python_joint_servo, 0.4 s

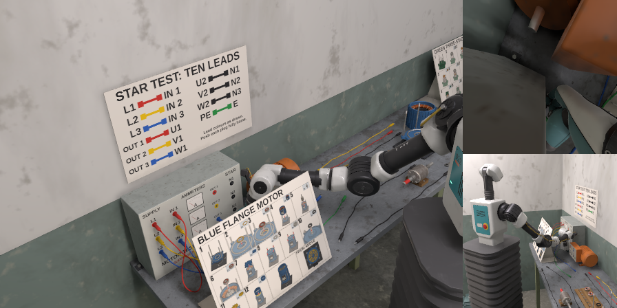R joints 34 19 54 -155 68 -45, 635 -279 39, 77 37 -51, -39 -36 -85, 0, tips 19 35 106, 19 54 108, 7 45 63, -10 43 55, -22 42 50. Torso joints 448. Base. Camera 444 787 1004, 13 -85 -52, -99 -9 -9
arm.servo_j([0.595, 0.338, 0.939, -2.698, 1.192, -0.785])
arm.gripper.move(0.000)
arm.move_thumb(0.019, 0.035, 0.106)
arm.move_index(0.019, 0.054, 0.108)
arm.move_middle(0.007, 0.045, 0.063)
arm.move_ring(-0.010, 0.043, 0.055)
arm.move_little(-0.022, 0.042, 0.050)
torso.move(0.448)
base.move(0.000, 0.000, 0.000)

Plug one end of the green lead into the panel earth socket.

arm.servo_j([0.646, 0.345, 0.850, -2.699, 1.157, -0.812])
arm.move_thumb(0.023, 0.055, 0.094)
arm.move_index(0.023, 0.038, 0.096)
arm.move_middle(0.007, 0.045, 0.062)
arm.move_little(-0.022, 0.042, 0.051)
